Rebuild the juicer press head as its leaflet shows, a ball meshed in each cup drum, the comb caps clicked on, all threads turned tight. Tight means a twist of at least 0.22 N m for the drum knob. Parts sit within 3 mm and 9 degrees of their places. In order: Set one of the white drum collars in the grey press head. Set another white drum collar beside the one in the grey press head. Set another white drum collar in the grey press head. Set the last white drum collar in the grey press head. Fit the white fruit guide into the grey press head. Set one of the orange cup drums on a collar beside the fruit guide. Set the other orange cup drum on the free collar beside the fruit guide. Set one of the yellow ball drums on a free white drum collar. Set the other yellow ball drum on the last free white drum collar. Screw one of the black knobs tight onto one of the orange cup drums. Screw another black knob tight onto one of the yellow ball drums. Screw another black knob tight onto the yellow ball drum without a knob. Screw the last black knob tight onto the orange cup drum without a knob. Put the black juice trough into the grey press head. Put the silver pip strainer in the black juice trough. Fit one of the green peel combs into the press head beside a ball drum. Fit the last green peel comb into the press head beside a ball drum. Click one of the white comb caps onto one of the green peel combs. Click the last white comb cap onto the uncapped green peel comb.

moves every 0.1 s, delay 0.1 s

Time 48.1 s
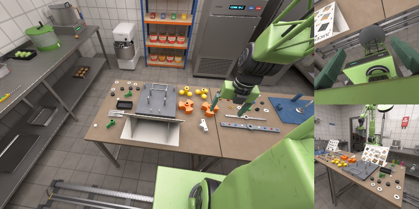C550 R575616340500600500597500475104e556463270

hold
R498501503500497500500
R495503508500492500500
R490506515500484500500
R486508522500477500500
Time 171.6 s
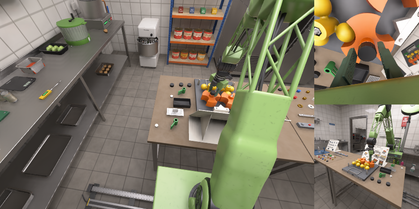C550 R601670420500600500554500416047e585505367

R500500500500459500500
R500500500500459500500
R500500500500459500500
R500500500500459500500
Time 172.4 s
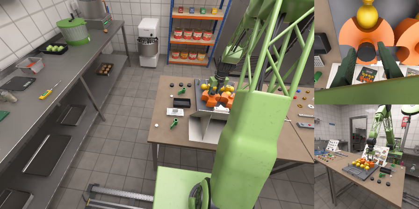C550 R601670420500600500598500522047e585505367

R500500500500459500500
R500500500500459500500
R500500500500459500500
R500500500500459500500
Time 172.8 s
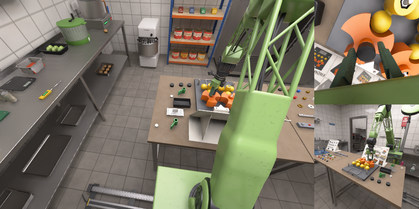C550 R601670420500600500568500574047e585505367

R500500500500459500500
R500500500500459500500
R500500500500459500500
R500500500500459500500
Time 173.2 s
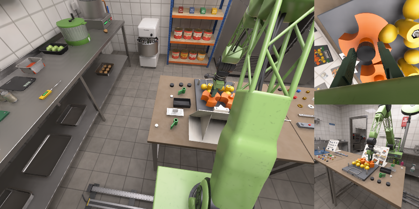C550 R601670420500600500513500599047e585505367

R500500500500459500500
R500500500500459500500
R500500500500459500500
R500500500500459500500
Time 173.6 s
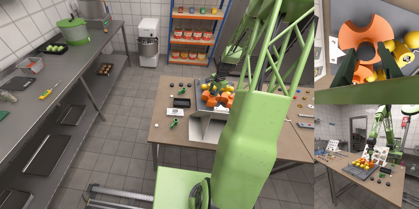C550 R601670420500600500454500589047e585505367

R500500500500463500500
R500500500500478500500
R500500500500492500500
hold
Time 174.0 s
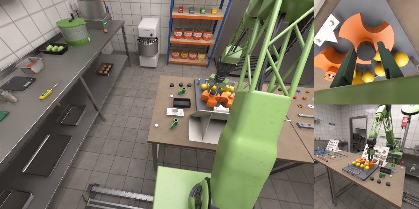C550 R601670420500600500417500556047e585505367

hold
R500500500500501500460
R500500500500501500460
R500500500500500500460
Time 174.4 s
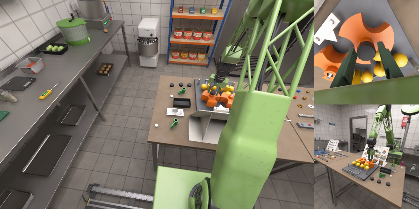C550 R601670420500600500417500555047e585505367

R500500500500500500464
hold
hold
R500500500500504500500
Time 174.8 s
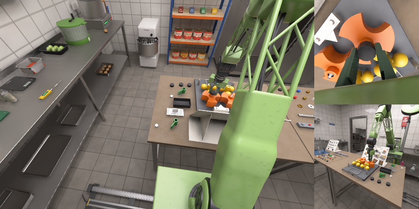C550 R601670420500600500417500556035e585505367

R500500500500518500500
R500500500500533500500
R500500500500540500500
R500500500500541500500
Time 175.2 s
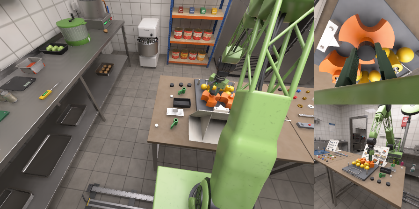C550 R601670420500600500434500575035e585505367

R500500500500541500500
R500500500500541500500
R500500501500541500500
R500500501500541500500
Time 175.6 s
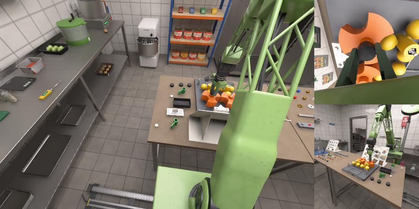C550 R601670420500600500488500599035e585505367

R500500501500541500500
R500500501500541500500
R500500501500541500500
R500500501500541500500
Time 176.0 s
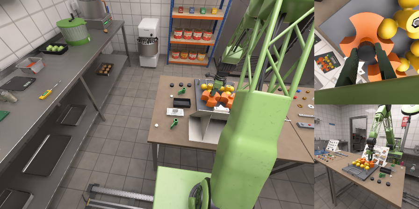C550 R601670420500600500547500588035e585505367

R500500501500541500500
R500500502500541500500
R500500502500541500500
R500500502500541500500
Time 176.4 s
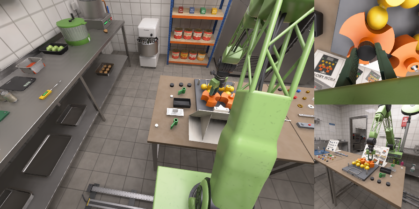C550 R601670419500600500585500552035e585505367

R500500502500541500500
R500500502500541500500
R500500502500541500500
R501500502500541500500
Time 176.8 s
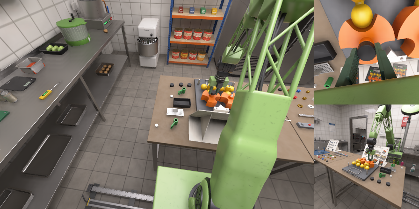C550 R601670419500600500600500494035e585505367

R501500502500541500500
R501500502500541500500
R501500502500541500500
R501500502500541500500
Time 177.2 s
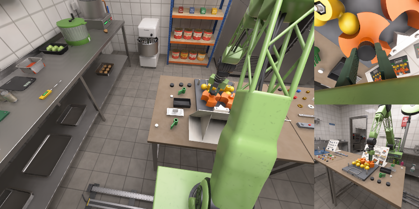C550 R601670419500600500573500432035e585505367

R501500501500541500500
R501500501500541500500
R501500501500541500500
R501500501500542500500
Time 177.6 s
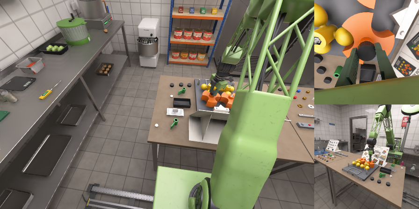C550 R600670420500600500521500402035e585505367

R501500501500542500500
R501500501500541500500
R501500501500541500500
R501500500500541500500
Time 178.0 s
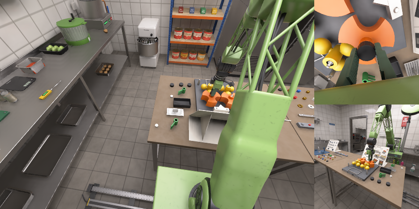C550 R600670420500600500461500408035e585505367

R501500500500541500500
R501500500500541500500
R501500500500541500500
R501500500500541500500
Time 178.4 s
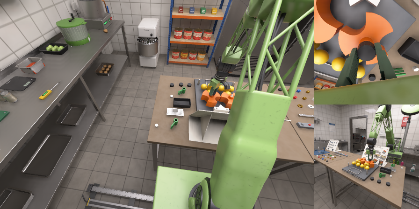C550 R601670420500600500415500447035e585505367

R501500500500541500500
R501500500500535500500
R501500500500519500500
hold
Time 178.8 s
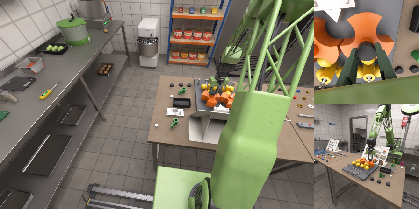C550 R601670420500600500400500501035e585505367

hold
R500500500500500500512
hold
hold
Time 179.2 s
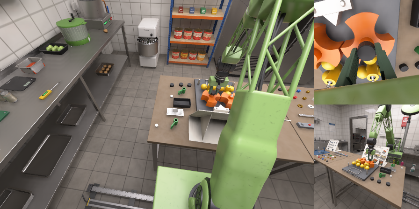C550 R601670420500600500400500507035e585505368

hold
R500500500500498500500
R500500500500486500500
R500500500500471500500
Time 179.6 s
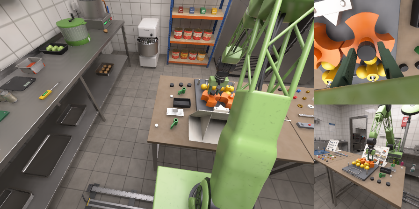C550 R601670420500600500400500506047e585505367

R500500500500462500500
R500500500500459500500
R500500500500459500500
R500500500500459500500
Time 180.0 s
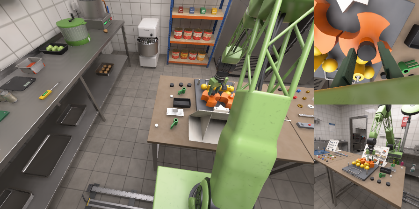C550 R601670420500600500410500457047e585505367

R500500500500459500500
R500500500500459500500
R500500500500459500500
R500500500500459500500
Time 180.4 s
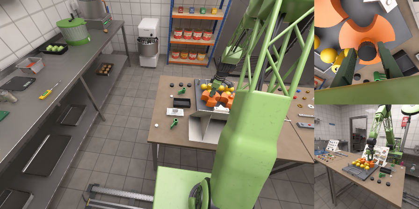C550 R601670420500600500451500413047e585505367

R500500500500459500500
R500500500499459500500
R500500500499460500500
R500500500500462500500
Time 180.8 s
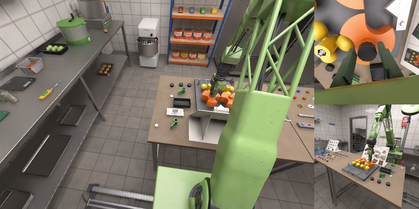C550 R601670420500600500510500400047e585505368

R500500499500476500500
hold
R500500500500499500500
hold
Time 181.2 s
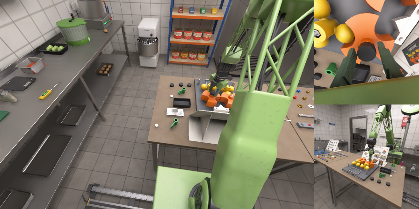C550 R601670420500600500544500410047e585505368

hold
R500500500500500500460
R500500500500500500460
R500500500500500500460
R500500501500500500464
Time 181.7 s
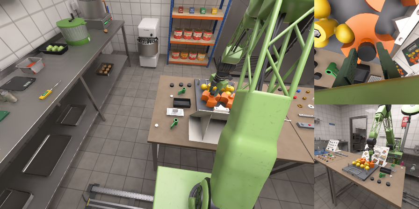C550 R601670420500600500545500410036e585505367

hold
hold
R500500501500503500500
R500500501500517500500
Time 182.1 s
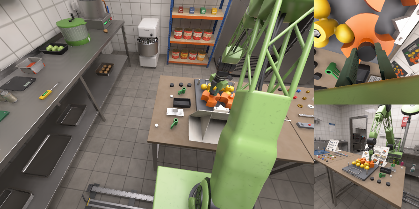C550 R601670420500600500545500410035e585505368

R500500501500532500500
R500500501500540500500
R500500501500542500500
R500500501500542500500
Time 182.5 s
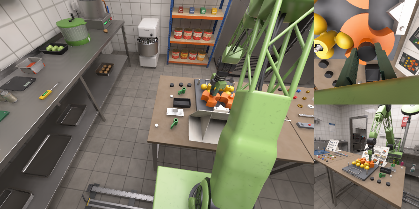C550 R601670420500600500507500400035e585505368

R500500501500542500500
R500500501500542500500
R500500501500542500500
R500500501500538500500
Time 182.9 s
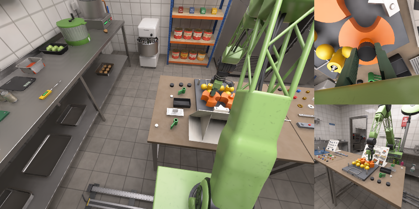C550 R601670420500600500449500414035e585505368

R500500501500532500500
R500500501500526500500
R500500501500521500500
R500500501501517500500
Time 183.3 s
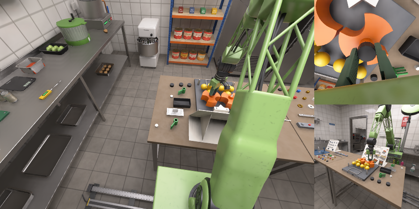C550 R601670420500600500415500447035e585505367

R500500502501514500500
R500500501500511500500
R500500501500509500500
R500500501500507500500
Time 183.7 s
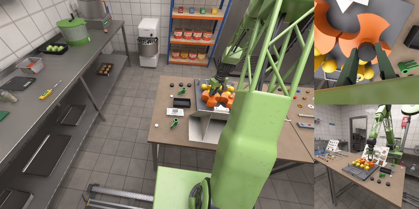C550 R601670420500600500407500464035e585505367

hold
hold
R500500501500503500517
hold
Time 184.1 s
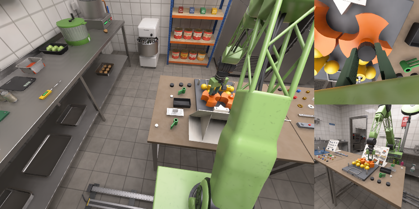C550 R601670420500600500405500468035e585505367

hold
hold
R500499500
R500492500
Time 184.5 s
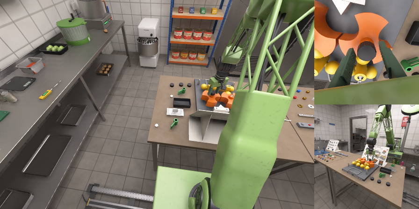C550 R601670420500600500404500471052e585505368

R499484501500498500500
R495477504501493500500
R488477510501486500500
R480486516500477500500
